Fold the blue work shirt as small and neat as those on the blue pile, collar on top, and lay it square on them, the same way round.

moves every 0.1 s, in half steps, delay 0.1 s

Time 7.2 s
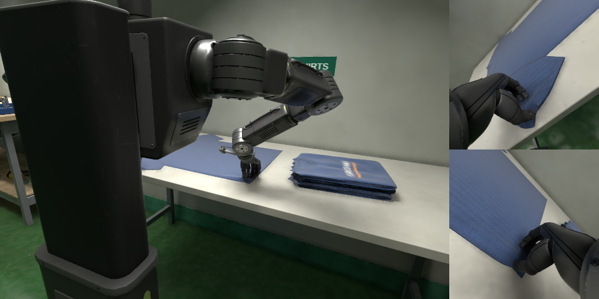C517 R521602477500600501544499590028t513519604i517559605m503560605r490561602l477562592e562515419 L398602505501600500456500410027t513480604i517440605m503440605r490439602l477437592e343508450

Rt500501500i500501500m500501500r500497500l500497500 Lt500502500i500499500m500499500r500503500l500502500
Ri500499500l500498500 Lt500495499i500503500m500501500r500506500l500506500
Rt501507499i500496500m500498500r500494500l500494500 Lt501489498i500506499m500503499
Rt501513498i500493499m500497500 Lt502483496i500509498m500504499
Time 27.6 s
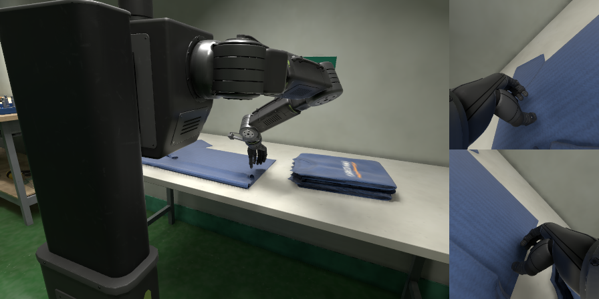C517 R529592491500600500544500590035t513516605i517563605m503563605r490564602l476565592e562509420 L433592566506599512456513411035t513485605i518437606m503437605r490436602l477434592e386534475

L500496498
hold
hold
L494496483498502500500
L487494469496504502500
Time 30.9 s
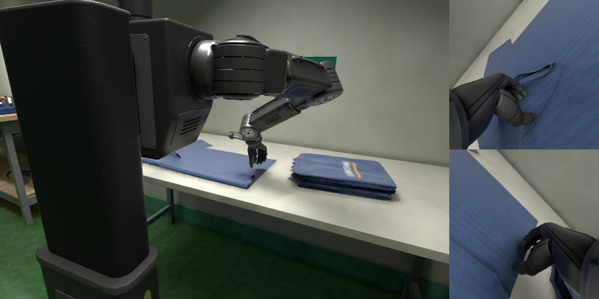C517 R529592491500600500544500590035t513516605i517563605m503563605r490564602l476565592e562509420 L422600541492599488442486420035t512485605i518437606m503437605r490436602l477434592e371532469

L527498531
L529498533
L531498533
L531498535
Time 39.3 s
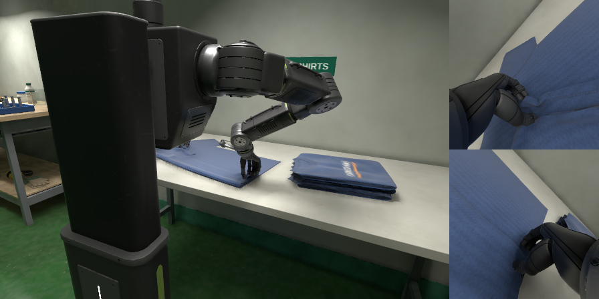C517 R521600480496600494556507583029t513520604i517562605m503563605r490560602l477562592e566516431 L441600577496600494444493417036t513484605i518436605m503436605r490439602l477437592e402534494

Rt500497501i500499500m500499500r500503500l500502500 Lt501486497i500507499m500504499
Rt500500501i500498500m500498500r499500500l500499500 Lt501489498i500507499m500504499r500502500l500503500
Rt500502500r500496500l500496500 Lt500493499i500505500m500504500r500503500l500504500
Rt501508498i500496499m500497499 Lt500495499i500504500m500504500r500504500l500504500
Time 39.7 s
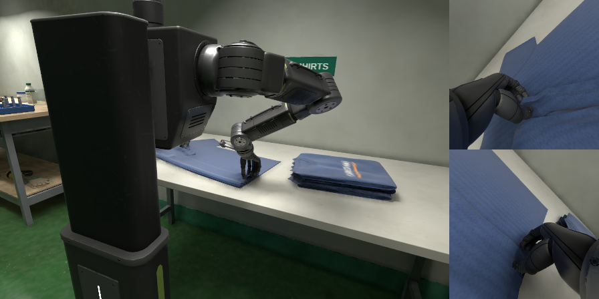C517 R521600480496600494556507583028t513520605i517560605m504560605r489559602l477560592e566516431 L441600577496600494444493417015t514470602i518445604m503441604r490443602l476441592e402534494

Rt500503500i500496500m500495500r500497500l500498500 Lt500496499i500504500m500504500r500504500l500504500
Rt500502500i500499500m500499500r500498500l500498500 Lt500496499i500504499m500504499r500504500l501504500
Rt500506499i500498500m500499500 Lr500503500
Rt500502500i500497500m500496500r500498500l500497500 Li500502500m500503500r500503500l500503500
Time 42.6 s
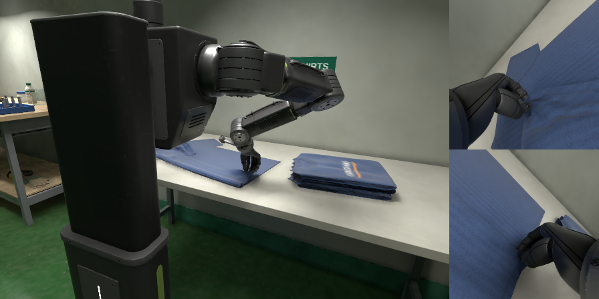C517 R521595479496600494556507583000t513538602i518550605m504548604r489546602l476548592e568513429 L439589574496600495444493417000t513464602i518451605m503452605r490456602l476454592e390530493

R495484489t501505498i499494498l500499500 L488464479
R495486489 L488470481
R497488490 L490474483
R497492492t501506498 L491480485
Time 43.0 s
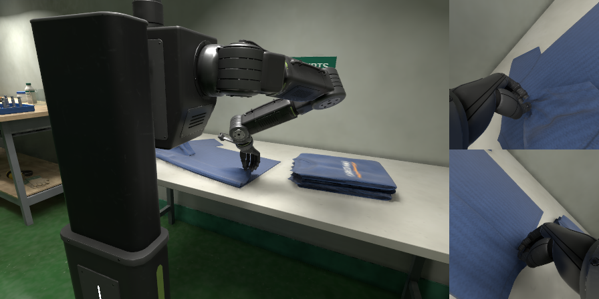C517 R520593478496600494556507583000t513538602i517549605m504548605r489545602l476547592e568512429 L437584571496600495444493417000t513464602i518451605m503452605r490456602l476454592e384529492

R499494494r500499500
hold
hold
Ri500493498m500498499
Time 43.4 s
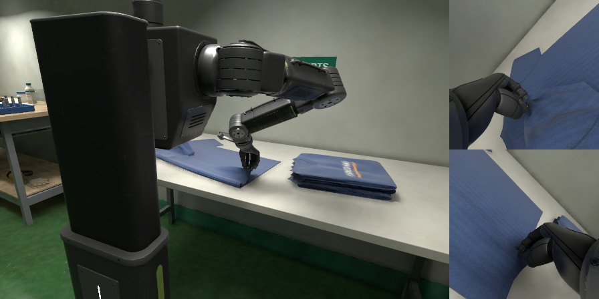C517 R519592477496600494556507583000t513538602i518549605m503548605r489544602l476547592e568512429 L436582570496600494444493417000t513464602i518451605m503452605r490456602l476454592e382528491

hold
L500496496
R500498496l500499500 L497486494
R500496496t501507497 L493474489
R499494494 L489464485500498500500e478480498
R499492494498498500500 L488460481
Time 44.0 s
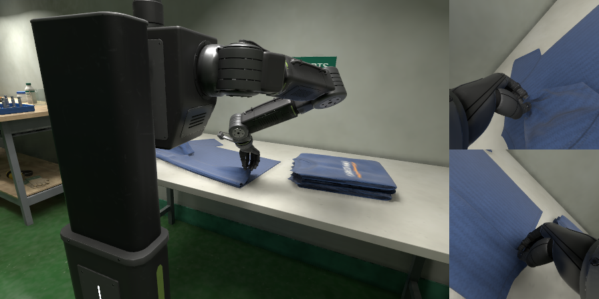C517 R519592477496600494556507583000t513538602i518549605m503548604r489544602l476546592e569512429 L435579569496600494444493417000t513464602i518451605m503452605r490456602l476454592e380527491

R497492492 L486456477
R499492492 L484456474
R499492492498498502500 L483454472
R499490492 L483452470500498500500
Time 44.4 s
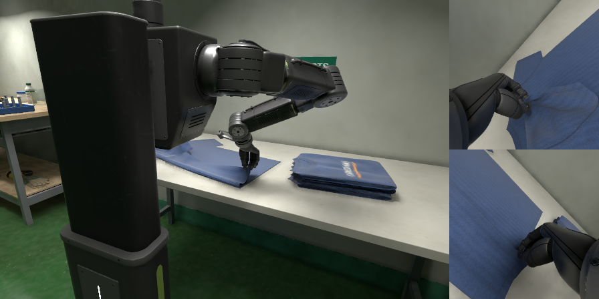C517 R519590476496600493555508583000t513538602i518549605m503548604r489544602l476546592e569511428 L432572565496600494445493417000t513464602i518451605m503452605r490456602l476454592e375523490

R497490492e502490500 L481452468
R497490490e502490500 L479452464
R497490490500498502500e500490500 L478456460498498500500
R497490490498498502500 L476458457
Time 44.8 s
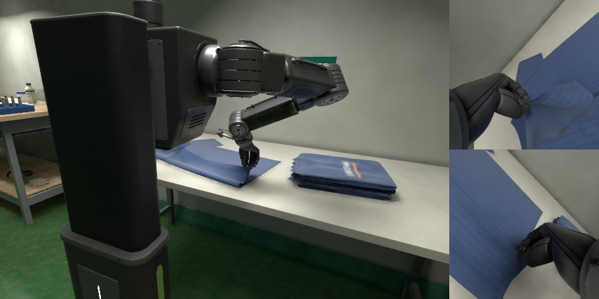C517 R518589475495600492554509584000t513538602i518549605m503548604r489544602l476546592e569510428 L429565560496600495446494416000t513464602i518451605m503452605r490456602l476454592e368520487

R497490490 L476462454498498500500
R497490488498498502500 L475468451
R495490487498498502500 L471472447498498502500
R495490487498496502500 L469476443496498502500
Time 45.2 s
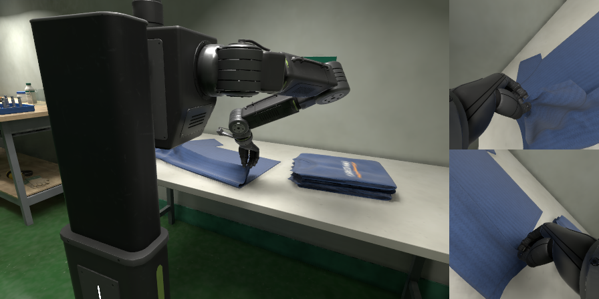C517 R518587473494599491553511584000t513538602i518549605m503548604r489544602l476546592e570509427 L425560552496600494447493416000t513464602i518451605m503452605r490456602l476454592e361517482

R495490487 L466478436496498504500
R495490485498496502500 L464480432494498503500
R495490485 L463482428494498503500
R496490483498498502500 L463484424494498503500
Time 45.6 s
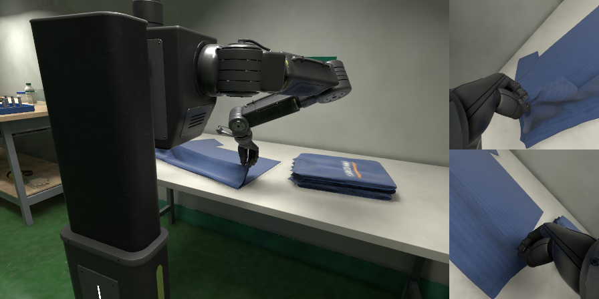C517 R517586471494599490551512585000t513538602i518549605m503548604r489544602l476546592e571508427 L419556542495600492448490415000t513464602i518451605m503452605r490456602l476454592e353513476

R495490485498498502500 L461486422494500503500
R495492485498498502500 L462490420494500503500
R495492485496496502500 L461494422
R496494483 L463500424496498502500
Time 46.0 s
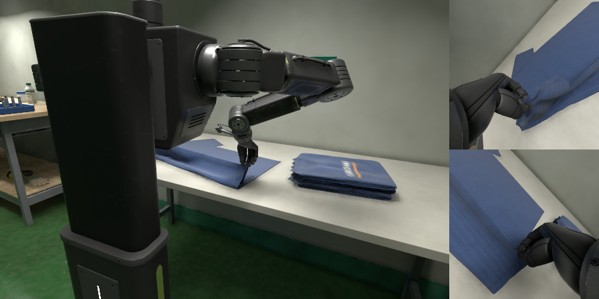C517 R516585469493599488550514586000t513538602i518549605m503548604r489544602l476546592e571507426 L413555530493599490449488415000t513464602i518451605m503452605r490456602l476454592e345508467

R496494483 L463510424
R495494485498498502500 L465518424
R495494485498496502500e498490502 L465528424
R495494485e500480504 L467534426498498500500
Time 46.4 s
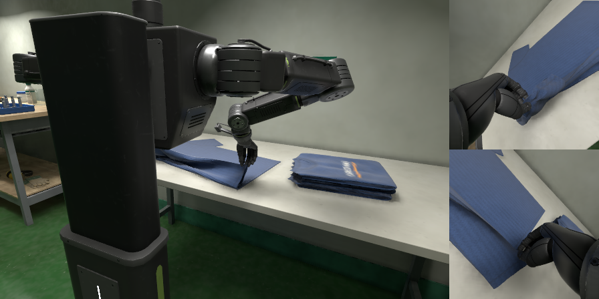C517 R515584467492599487548515586000t513538602i518549605m503548604r489544602l476546592e572506425 L407557518493599489449487415000t513464602i518451605m503452605r490456602l476454592e339501457

R497496486498496502500e497476506 L467538428
R497496486e497480508 L469540431
R497498486498498502500e497484506 L470540435
R495498485498498500500 L472540437
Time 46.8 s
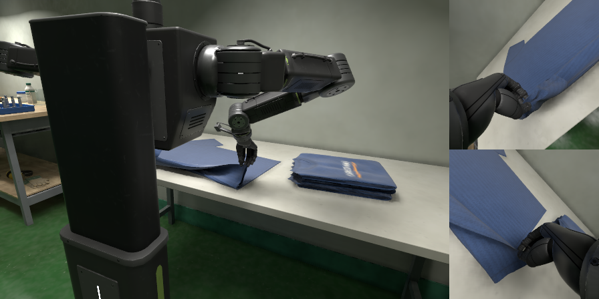C517 R514583465492599486547517587000t513538602i518549605m503548604r489544602l476546592e571503426 L402564507493599488450487414000t513464602i518451605m503452605r490456602l476454592e336495448

R497498486496498500500 L474538441500498500500
R497500488496498502500 L475538445502498498500
R497500488498498502500 L477538448504496498500
R497500488498498502500 L479536450504498496500
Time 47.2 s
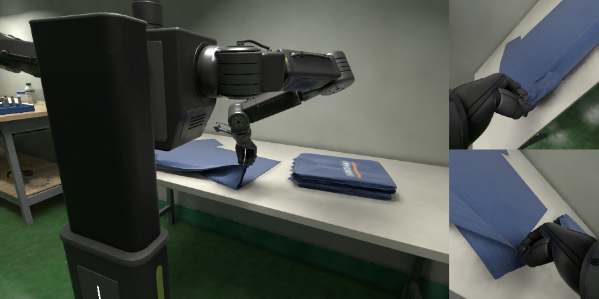C517 R514583463492598484546518587000t513538602i518549605m503548604r489544602l476546592e571502426 L398570498494599490451488414000t513464602i518451605m503452605r490456602l476454592e335490442

R495500487498496502500 L481536452
R495500487 L480536456502498498500
R497502490 L482536460502498498500
R497502490 L484534462502498498500
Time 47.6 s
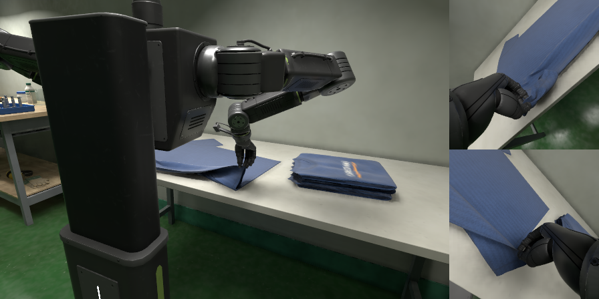C517 R513583461491598483544520588000t513538602i518549605m503548604r489544602l476546592e571503426 L394577491495600491452490413000t513464602i518451605m503452605r490456602l476454592e335488438

R499502492498498500500 L485532464502498498500
R497500492 L487530469502498498500
R499500492498498502500 L489530473502498498500
R499500492 L490526475
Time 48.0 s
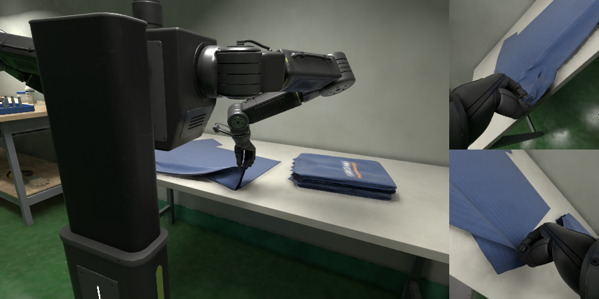C517 R513584460491598481543520588000t513538602i518549605m503548604r489544602l476546592e571503426 L392582486496600493453492412000t513464602i518451605m503452605r490456602l476454592e334489436

L494518481
L497508488502500500500
hold
R500500498
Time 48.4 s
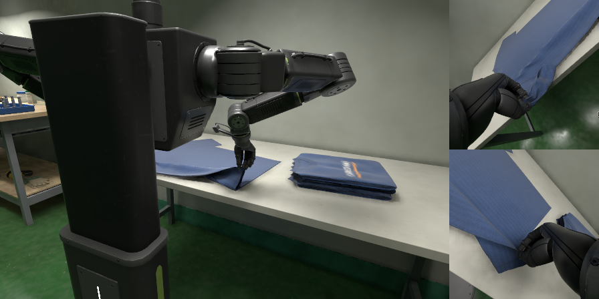C517 R512584460491598481543521588000t513538602i518549605m503548604r489544602l476546592e572503425 L391584484497600494453493412000t513464602i518451605m503452605r490456602l476454592e334490435

hold
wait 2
B499500500
B490501500
B475502500
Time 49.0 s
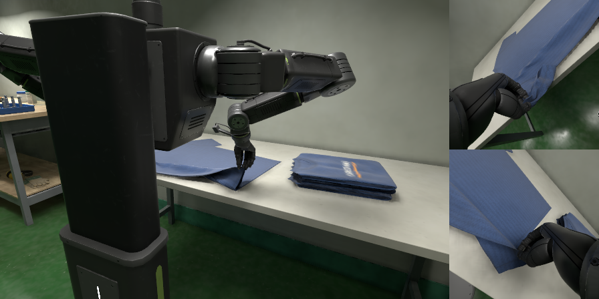C517 R512584459490598481543521588000t513538602i518549605m503548604r489544602l476546592e571503424 L391585484497600493453493412000t513464602i518451605m503452605r490456602l476454592e333490434

B462502500
B455502500
B458503501
B470502501
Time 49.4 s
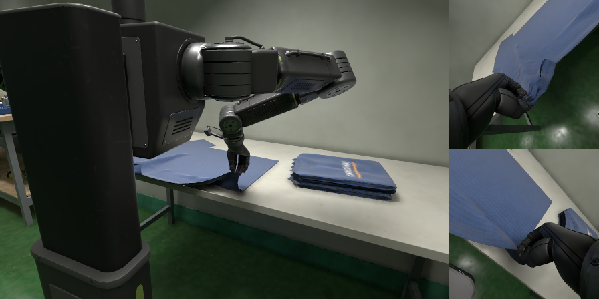C517 R504583442491598482543520588000t513538602i518549605m503548604r489544602l476546592e564503409 L382584466497600494453494412000t513464602i518451605m503452605r490456602l476454592e326490418

B487501500
L507504513
hold
hold
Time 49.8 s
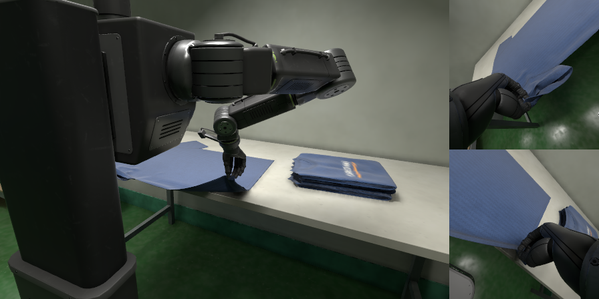C517 R503584441491598481543521588000t513538602i518549605m503548604r489544602l476546592e562503406 L382585466497600493453493412000t513464602i518451605m503452605r490456602l476454592e324490416

hold
hold
hold
hold
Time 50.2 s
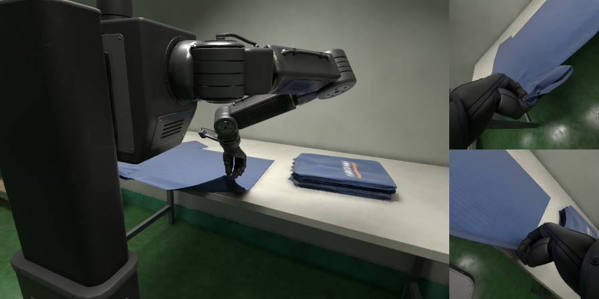C517 R503584440491598481543521588000t513538602i518549605m503548604r489544602l476546592e562503406 L381584464497600494453493412000t513464602i518451605m503452605r490456602l476454592e324490415

hold
hold
hold
hold
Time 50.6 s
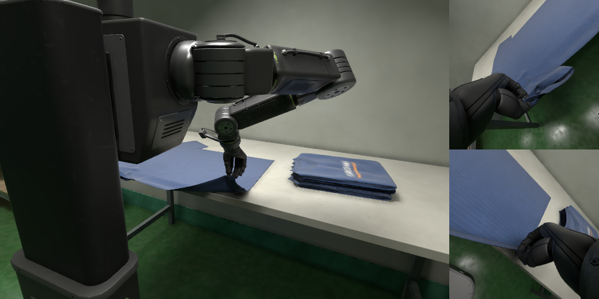C517 R503584440491598481543521588000t513538602i518549605m503548604r489544602l476546592e562503406 L381584465497600494453493412000t513464602i518451605m503452605r490456602l476454592e324490415

hold
hold
R502498500 L504490504
R502496500 L505480509
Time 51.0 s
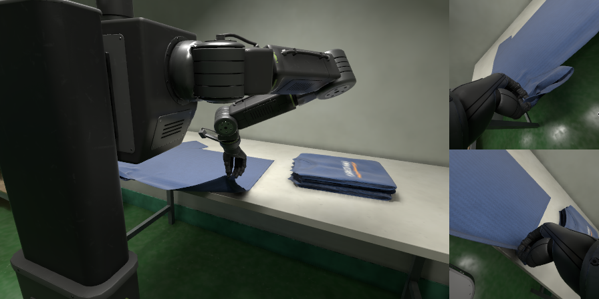C517 R503584440491598481543521588000t513538602i518549605m503548604r489544602l476546592e562503406 L381584465497600494453493412000t513464602i518451605m503452605r490456602l476454592e324490415

R504494502 L509472513
R504494504 L510468517500498500500
R503494506 L510466519498498502500
R503494506 L512464523
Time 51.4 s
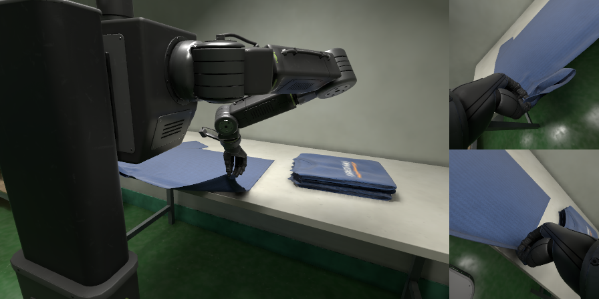C517 R503583441491598481543521588000t513538602i518549605m503548604r489544602l476546592e562503406 L383580468497600493453492412000t513464602i518451605m503452605r490456602l476454592e325488416

R503494506 L512462525
R505494507 L513462527500498500500
R505494509498500502500 L515462530
R507494509 L517462532500498500500
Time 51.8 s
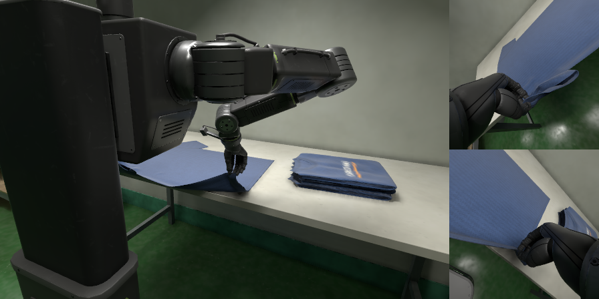C517 R504582443491598481543521588000t513538602i518549605m503548604r489544602l476546592e562502406 L385574473496600492454491411000t513464602i518451605m503452605r490456602l476454592e325487418

R507494511 L519462534498498500500
R507494511 L519464536498498502500
R507494513 L520468540498498502500
R507494513 L520470542
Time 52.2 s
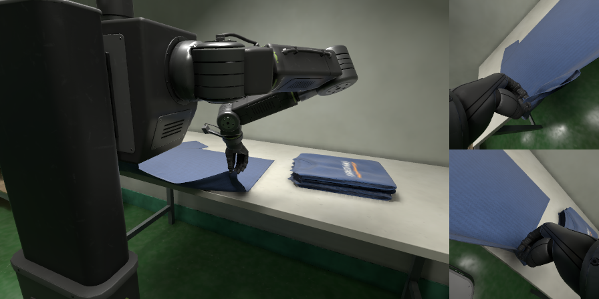C517 R505582445490597480543523588000t513538602i518549605m503548604r489544602l476546592e562501406 L388568479495599491456490411000t513464602i518451605m503452605r490456602l476454592e326488421

R507496515500500500500 L522474546500498500500
R509496515 L523474548498498500500
R508496517 L525476553
R510496519498500502500 L529476555498500502500
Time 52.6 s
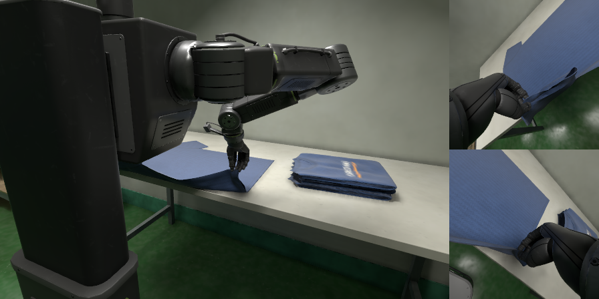C517 R506581448490597480543523587000t513538602i518549605m503547604r489544602l476546592e562500406 L391564487495599489456488411000t513464602i518451605m503452605r490456602l476454592e327492427

R510496519 L529478557
R512496519 L529482557498500502500
R510498519e495492506 L527488555
R510498519 L527494553498500502500
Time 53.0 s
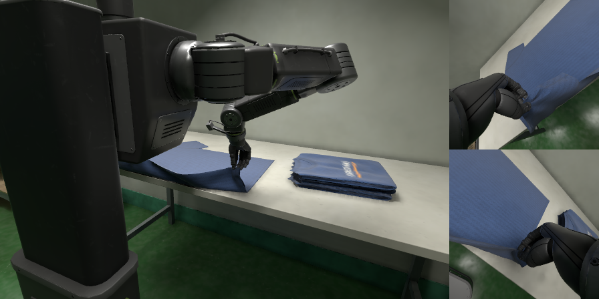C517 R508581451489597479543524587000t513538602i518549605m503547604r489544602l476546592e562499406 L395561497494599488457487411000t513464602i518451605m503452604r490456602l476454592e329500436

R510502519498500502500 L525502551498500502500
R510504519498498502500 L523510548498500504500
R510510519496498502500 L522520546496498504500
R510514519 L522530544
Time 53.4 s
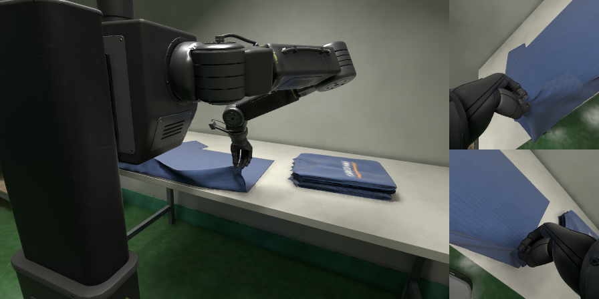C517 R509581455489597477542526587000t513538602i518549605m503547604r489544602l476546592e562499407 L399563505493599486457484411000t513464602i518451605m503452604r490456602l476454592e333508444

R510516519496498502500 L522536542496498502500
R510518519 L520540540498498502500
R510518519498498502500 L518542540498498504500e536534540
R510518517498500502500 L518542538498498504500
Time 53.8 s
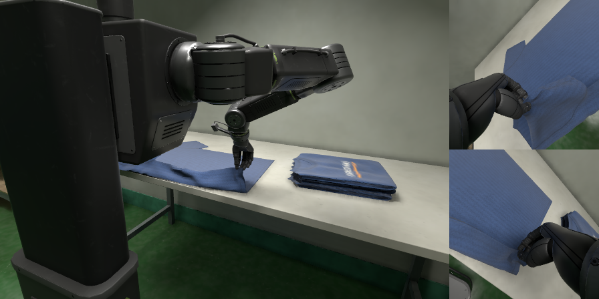C517 R511584458488596475541528587000t513538602i518549605m503547604r489544602l476546592e561500408 L402569512492598483458481411000t513464602i518451605m503452604r490456602l476454592e339514450

R510518517498500502500 L520540538496498504500
R510518517498500502500 L520538538496500504500
R510516517498498502500 L518538538494500503500
R510516517498498502500 L519538536494500503500
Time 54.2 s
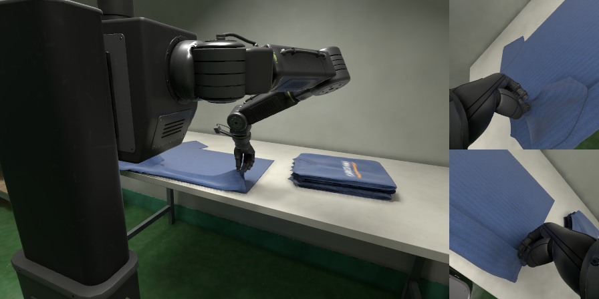C517 R512587461487595473540530587000t513538602i518549605m503547604r489544602l476546592e560502410 L405576519490597479459477412000t513464602i518451605m503452604r490456602l476454592e345520456

R509516515 L517538534494498503500
R509516515498500502500 L517538534494498503500
R509516515498500502500 L517536532494498503500
R509516515 L517536530494500503500
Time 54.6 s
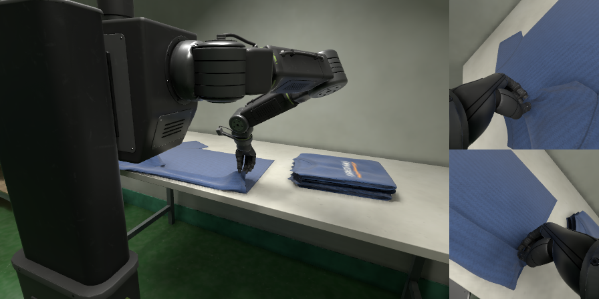C517 R514590464487595472540531586000t513538602i518549605m503547604r489544602l476546592e559503411 L408582525489596475460472413000t513464602i518451605m503452604r490456602l476454592e352524461

R507516513498498502500 L515536528496500504500
R507516513 L514534525496500504500
R507514511498498500500 L512532525496498504500
R507512511 L512530523
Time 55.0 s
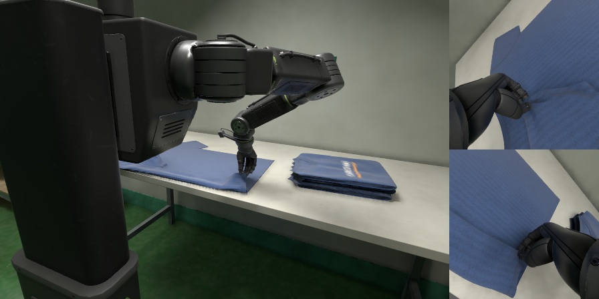C517 R515593467486594470539533586000t513538602i518549605m503547604r489544602l476546592e558505412 L410588529487595471461469414000t513464602i518451605m503452604r490456602l476454592e359528465

R505512509498500500500 L512528521496498502500
R503510508 L510524517498500502500
R504508504 L507516511498500502500
L504508504
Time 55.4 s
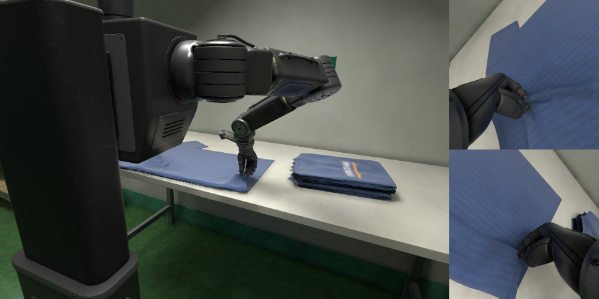C517 R515595468486594469539534586000t513538602i518549605m503547604r489544602l476546592e557506413 L412593533486594469462466414000t513464602i518451605m503452604r490456602l476454592e364530467

hold
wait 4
L500498500
hold
hold
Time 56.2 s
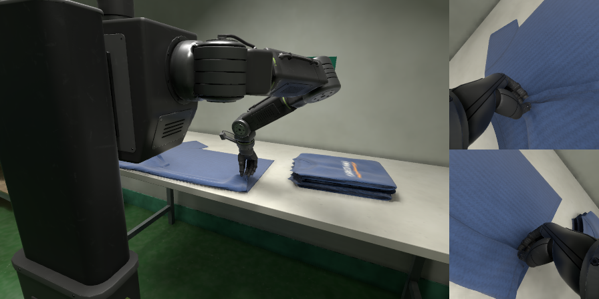C517 R516595469486594469539534586000t513538602i518549605m503547604r489544602l476546592e557506413 L412593533486594469462466414000t513464602i518451605m503452604r490456602l476454592e365531467

hold
R500500500e498494504 L502500500
R502500502 L504500504
R504500504498500502500 L505500511502500500500
R505500507 L507500513
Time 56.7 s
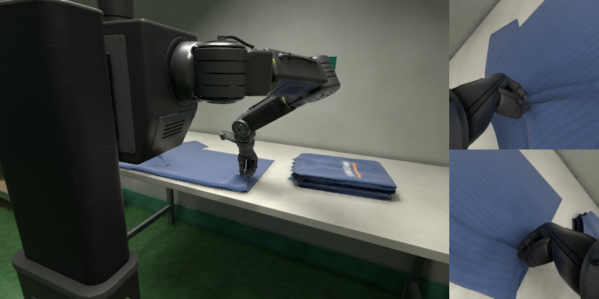C517 R516595469486594469539534586000t513538602i518549605m503547604r489544602l476546592e556506414 L412594534486594469462466414000t513464602i518451605m503452604r490456602l476454592e366531468

R505502507 L508502517504500498500
R505502507 L508502517
R505502507 L508502519504500498500
R505502509498500500500 L508500519504500498500
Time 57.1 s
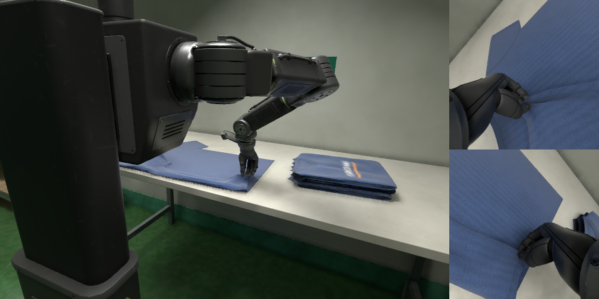C517 R517596470485594468538535585000t513538602i518549605m503547604r489544602l476546592e556506414 L413594537487595470461468414000t513464602i518451605m503452604r490456602l476454592e368532469

R507502509 L510502521504500498500
R507504509 L510502521504500498500
R507504509500500502500 L510502521504500498500
R505504507 L508502519506500499500
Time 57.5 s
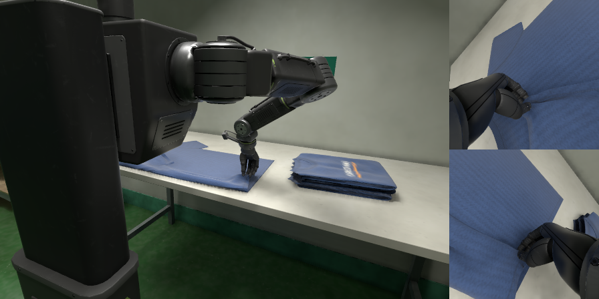C517 R518596472485593467538536585000t513538602i518549605m503547604r489544602l476546592e555507415 L415595541488595472461470413000t513464602i518451605m503452604r490456602l476454592e372532470

R505502507498500502500 L508500519
R505502507 L506500517504500498500
R505500507 L505500515
R504500504 L505500511
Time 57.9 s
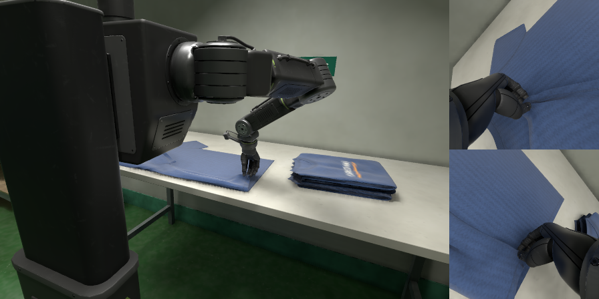C517 R518597474485593466538537585000t513538602i518549605m503547604r489544602l476546592e555507416 L416595545488596474461472412000t513464602i518451605m503452604r490456602l476454592e375533471

L505500507502500500500
hold
hold
R500500498
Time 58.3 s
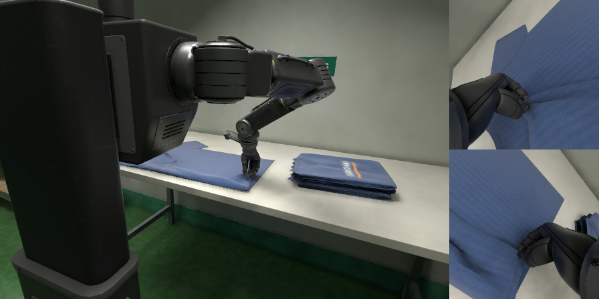C517 R519597474485593466538537585000t513538602i518549605m503547604r489544602l476546592e555507416 L416596546488596475461472412000t513464602i518451605m503452604r490456602l476454592e377533472

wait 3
R500498498
hold
R500494496 L498494498
R502488496 L498490500
R502484496 L498488502
R503482494 L498486502
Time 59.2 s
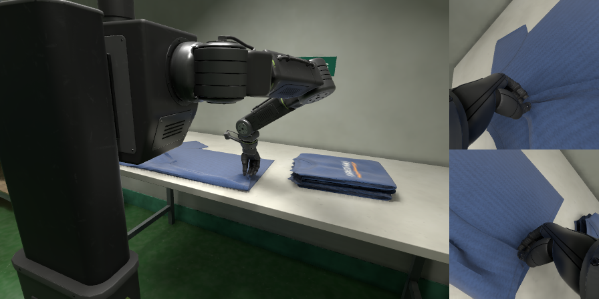C517 R519596474485593466538537585000t513538602i518549605m503547604r489544602l476546592e555507416 L416595546488596475461472412000t513464602i518451605m503452604r490456602l476454592e377532472

R503484494 L500490502
R502488496 L500492502
R502492498 L502498502
R502498500 L502502504
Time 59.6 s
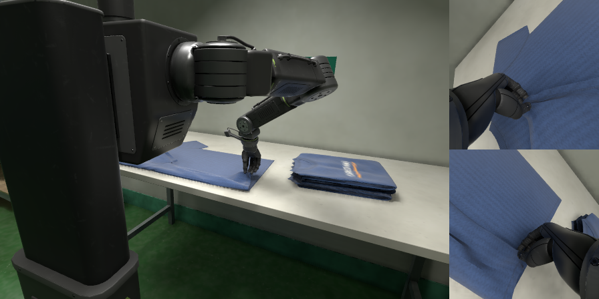C517 R519594474485593466538537585000t513538602i518549605m503547604r489544602l476546592e556506415 L416594547488596475461472412000t513464602i518451605m503452604r490456602l476454592e377532472

R502504502 L504506504
R502510502 L504508502
R504514504 L504512502
R504518504 L502514502
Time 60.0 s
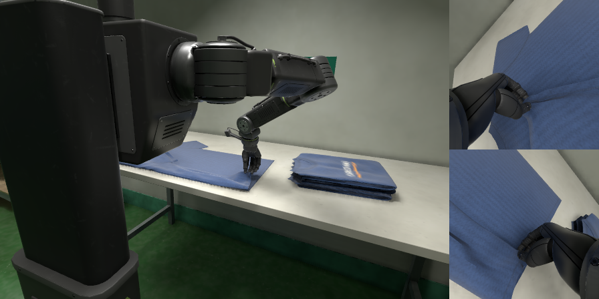C517 R519595474485593466538537585000t513538602i518549605m503547604r489544602l476546592e555507415 L417595548488596475461472412000t513464602i518451605m503452604r490456602l476454592e379532473

R504520504 L502516500
R502520504e489510511 L502516500
R502514504 L502512498
hold
